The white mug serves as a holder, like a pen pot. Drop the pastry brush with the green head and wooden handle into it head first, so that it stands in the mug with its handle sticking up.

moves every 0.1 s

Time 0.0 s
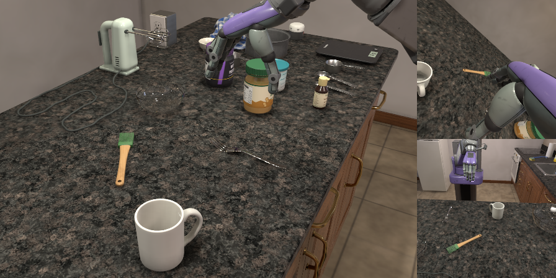C532 R513569406500600500413500550093t515490622i521603619m504605623r487605619l472601598e561532392

R501499501
Rm500499500
Ri498500500m500485501r500493502l500498501
Ri496500500m500461494r500464501l501481507
Ri495500500m501442477r501442485l504457503
Rm502448466r503438464l509439482
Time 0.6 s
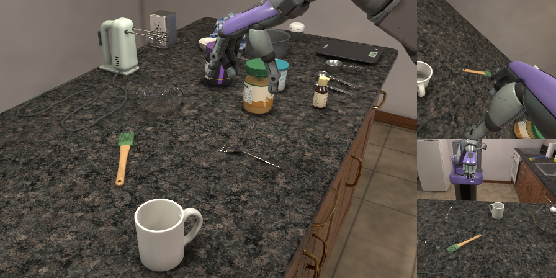C532 R513569406500600500413500550075t515490622i517603619m505557612r487560616l474572605e561532392

Rm502469470r504460461l509450468
Ri499500500m501488483r503483471l507473470
Rm501496493r501495487l503492483
Rr500498494
R494501504500499500500t500504500i500497501r500499497l501499497
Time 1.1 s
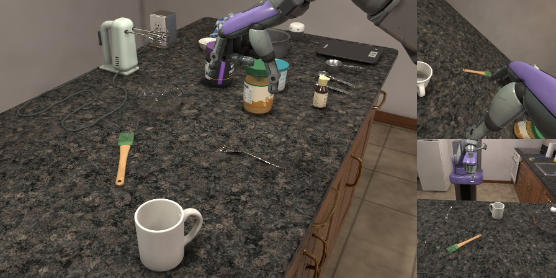C532 R513569406500600500413500550065t515490622i516603619m506536587r491531579l481532572e561532392

R483503509500497500500t500508500i500494502
R469506515500494500500t500510500i499491503l501500499
R458509521500492500500t500511500i499490503
R452513523500491501500t500510496i499490497
R451517524500491501500t500512489i500489491
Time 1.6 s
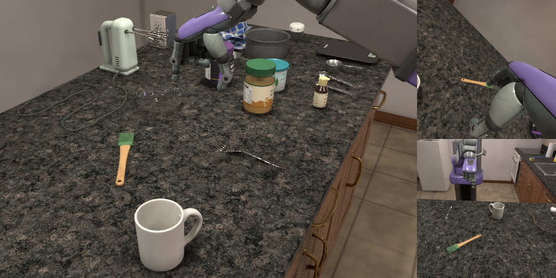C532 R493575416501600500408501538042t515505620i515589621m506536587r491531578l481532571e545534401

R453521523500490501500t500510487i501490486
R455525522500490501500t500505492i500496493
R458529520500490501500t500501496i501497494
R460533520500489501500t500501499i500499500
R464537518500489502500t500505498i500495499m500500498r500500498l501500499
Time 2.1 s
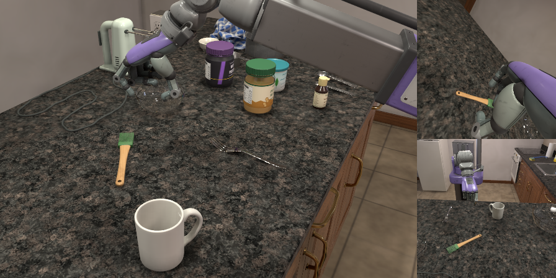C532 R470590427501600500402501520030t515513609i516581610m506536587r491531578l481532571e522545416

R467542516500489502500t500502498i500499498m500501500r500500499l501500500
R472545514500489501500t500502500i500498499m500500499l501500500
R475548513500489501500t500505500i501495499m500499497r500499496l501500497
R480550510500489501500t500499499i500501499m500500501r500500501l501500501
R484552508500490501500m500500501r500500501
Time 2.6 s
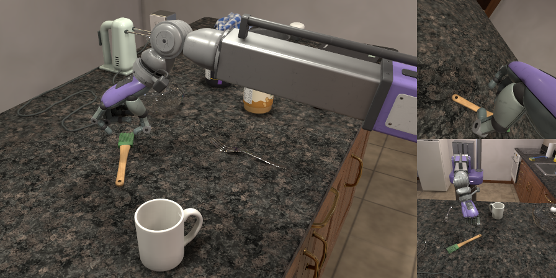C532 R455616433501600500400501499024t515517608i516578608m506536585r491531577l482532569e507566428

R489546506500492501500l500501502
R494535504500494501500
R498521502500496501500
R500508501l501500500
hold
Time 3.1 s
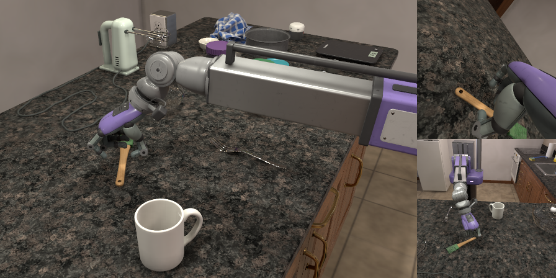C532 R452630435500600500400500492028t515515607i516580607m506536587r491531578l482532570e503580432

hold
R501499500
hold
R502498500
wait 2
R502500500
R502508501t501504499i501497498
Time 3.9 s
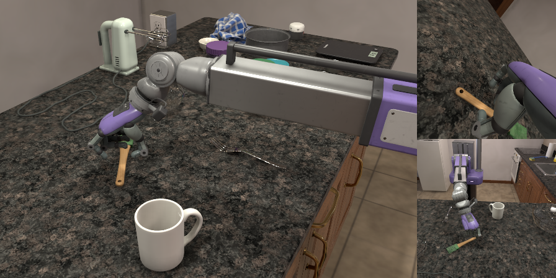C532 R453630435500600500400500492028t515515607i516580607m506536587r491531578l482532570e504580432

R503517501t502507497i501493498
R503520501t502509497i501491498
R502518501t500504499i500496498r500500499
R502516501t500500499i500499500
R502513500t500502499i500498500
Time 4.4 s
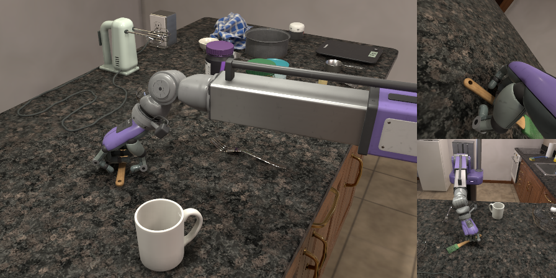C532 R453640435500600500400500492017t517522605i517573604m506536587r491531578l482532570e504589432

R501506500i500496499
Rt501508498i501492498m500499496r500499496l501499497
R502504500t501511497i502488496m500498496l502499496
Ri502489497m500498496r500499496
Rt501509498i501492498m500498496r500499496l502500496
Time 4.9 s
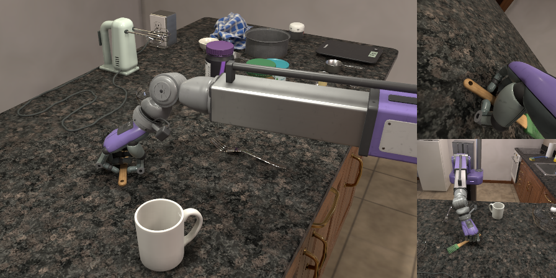C532 R453641435500600500400500492001t517531601i519561601m507534582r492530575l483531566e504590432

Rt502507499i501494499m500498496r500499496l501499496
Rt502508498i501494499m500499496r500499496
Rt501509498i501493498m500499496r500499496l501499496
Rt501511497i501492497m500499496r500499496l501500496
Ri501491497m500499496r500499496
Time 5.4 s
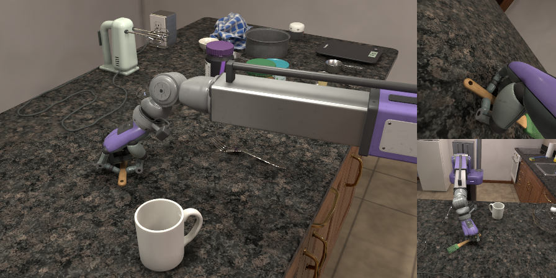C532 R453641435500600500400500492000t517534603i519560602m507532576r492529569l484530560e504590432

Rm500499496r500499496
Rm500500496r500500496l500501498
R500502500
R500496500
R500487500t501509495i502491495m500501498r500500497
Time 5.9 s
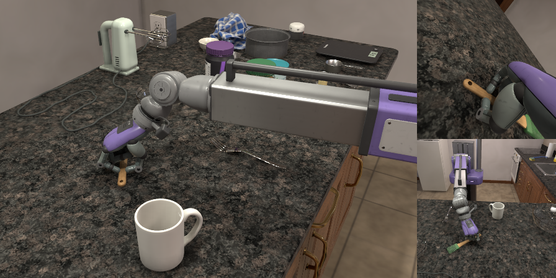C532 R453640435500600500400500492000t517535604i519560603m507532572r492528565l483531557e504590432

R500475500496501500500
R502464499491502500500
R504456497488502500500
R505450494486503501500
R507449490484503501500
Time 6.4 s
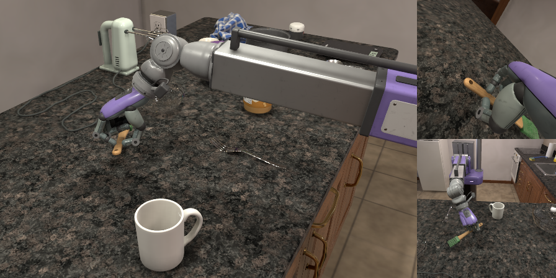C532 R454619432499598481400498496000t518535604i519560603m507533570r492528564l483531557e505575436

R508451485483503500500
R509453480483503500500
R511455476483503500500
R513459472482503501500
R514462469482503501500
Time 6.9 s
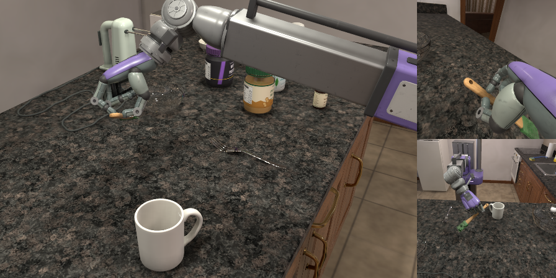C532 R459595418496588452400497503000t518536604i519560603m507533570r492528564l483531557e511559436

R515465466482503500500
R515468463482503500500
R516472460482503501500
R518475458482503501500
R518479458482503501500
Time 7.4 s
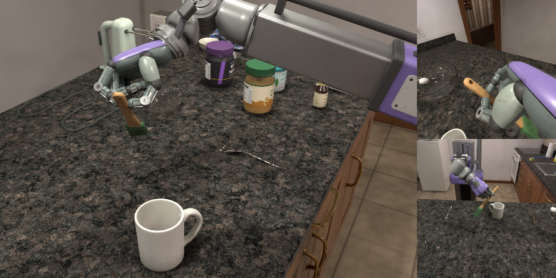C532 R467580396491568427400498509000t518536604i519560603m507533570r492528564l483531557e521554426

R518482457482503501500
R519485456481503500500
R519489456481503500500
R519492455482503501500
R517494458483503501500
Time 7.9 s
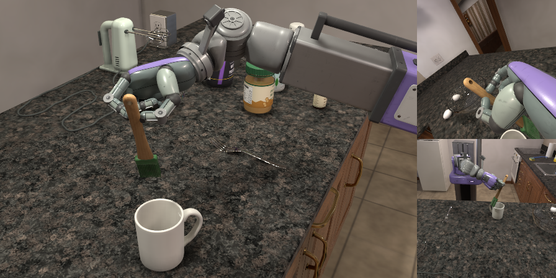C532 R475573372486541410401501516000t518536604i519560603m507533570r492528564l483531557e533559409

R514497466485503500500
R511499476489502500500
R507499489494501501500
R503499497
hold
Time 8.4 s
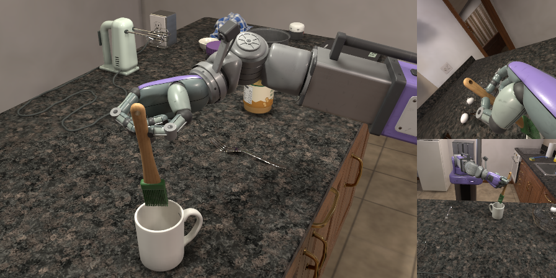C532 R479572363483528406402502518000t518536604i519560603m507533570r492528564l483531557e539565401

hold
R503507502501499500500
R504518503502500500500
R503531503502500500500
R502541501
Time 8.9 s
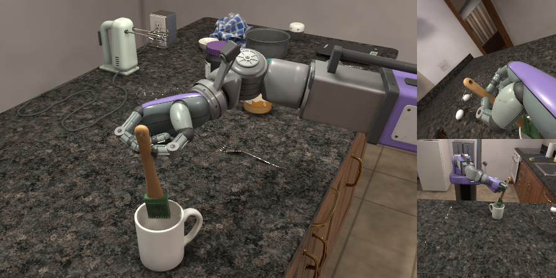C532 R479582363484530406402502518000t518536604i519560603m507533570r492528564l483531557e540571401

R501545501
R501544501
R501531501
R502517501
R502506501
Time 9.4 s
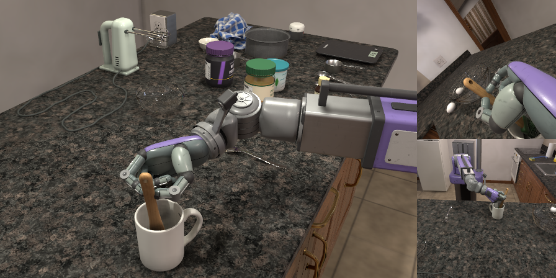C532 R479599363484530406402502518000t518536604i519560603m507533570r492528564l483531557e540586401

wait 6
R502498501
hold
hold
hold
Rt500504498i501495498r500500499
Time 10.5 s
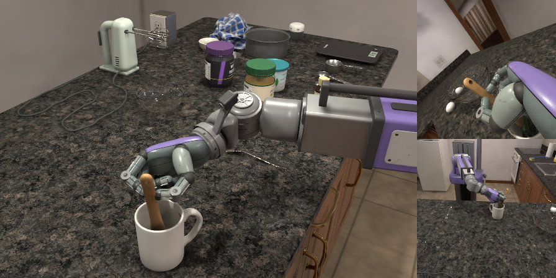C532 R479599364484531406402502518000t518536604i519560603m507533570r492528564l483531557e540586401

Rt501500500i500499500r500500499
Rt500499500i500501500r499500500
Rr499500500
Rt500498500i500502500m500500502r500500501l500500502
Rt500495500i499505501m500501508r500501505
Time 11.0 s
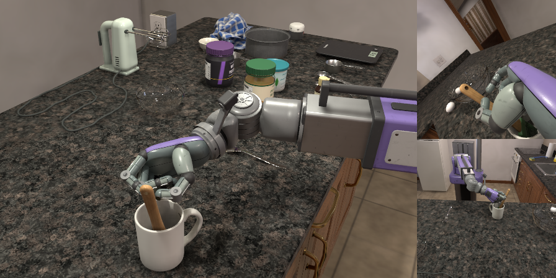C532 R479599364484531406402502518000t518534604i519561603m507533570r492528565l483531557e540586401

Rt499492501i498508501m500502509r500501506l500500508
Rt499492502m500502509l500501510
Rt500495501i499505501m499502508r500501504
Rt500498500r500501503
R502496507t500498499i500503501m500501505r499501503
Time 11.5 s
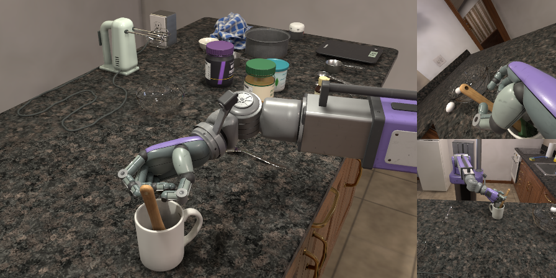C532 R479599364484531406402502518012t518526605i518570605m506535583r492530574l482532567e540586401

R504492518t499495500i499505500m500501503r499501503l500501502
R506484529t499494501i499507500r499501503l500501502
R507473536l500501502
R507468533
R505471523
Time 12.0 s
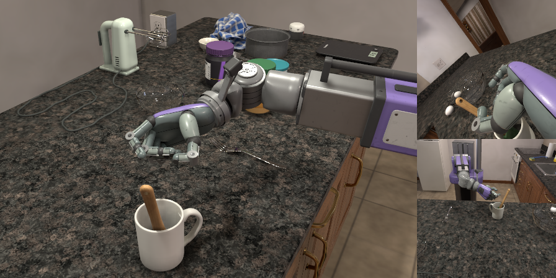C532 R482589378484531406402502518022t517520606i517577605m506536586r491531578l482533569e542578413

R503479513l500500501
R502489506
hold
R501499500
Rl501500501
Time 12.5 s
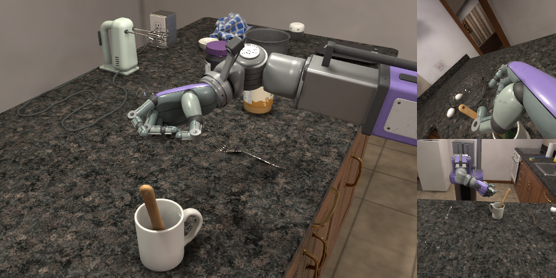C532 R482584381484531406402502518022t517519606i517577605m506536586r491531578l481532570e542574416

hold
hold
hold
hold
hold
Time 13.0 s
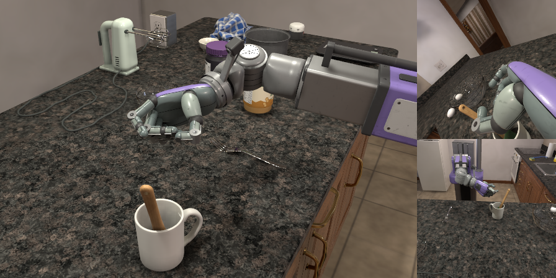C532 R482584381484531406402502518022t517519606i517577605m506536586r491531578l482532570e542574415

done
